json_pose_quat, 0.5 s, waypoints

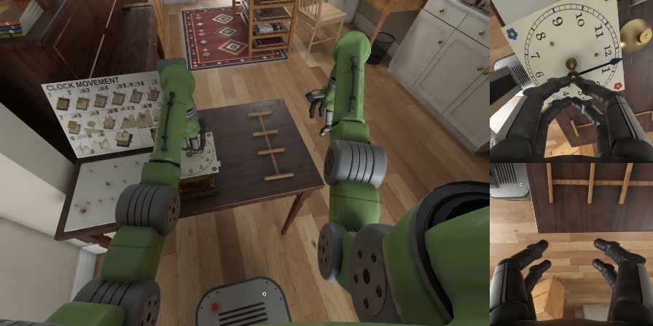R 571 -395 213, 0 0 -100, 100 0 0, 70, tips 19 -43 147, 18 43 147, -18 43 147, -18 -43 147. L 590 47 175, 0 0 -100, 94 -35 0, 3, tips 19 11 146, 18 -8 147, -18 -5 146, -18 7 146. Base. Camera 105 -17 747, 55 -12 -82, -21 -98 0
{"right": {"position": [0.571, -0.395, 0.213], "rotation": [0.000, 0.706, 0.708, 0.000], "gripper": 0.070, "thumb": [0.019, -0.043, 0.147], "index": [0.018, 0.043, 0.147], "middle": [-0.018, 0.043, 0.147], "ring": [-0.018, -0.043, 0.147]}, "left": {"position": [0.590, 0.047, 0.175], "rotation": [0.001, 0.821, 0.571, -0.001], "gripper": 0.003, "thumb": [0.019, 0.011, 0.146], "index": [0.018, -0.008, 0.147], "middle": [-0.018, -0.005, 0.146], "ring": [-0.018, 0.007, 0.146]}, "base": [0.000, 0.000, 0.000]}

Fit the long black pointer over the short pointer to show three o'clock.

{"right": {"gripper": 0.069}, "left": {"position": [0.591, 0.061, 0.175], "rotation": [0.000, 0.833, 0.553, -0.001], "gripper": 0.000, "thumb": [0.019, 0.004, 0.143], "index": [0.018, 0.003, 0.142], "middle": [-0.018, 0.004, 0.142], "ring": [-0.018, -0.001, 0.143]}}
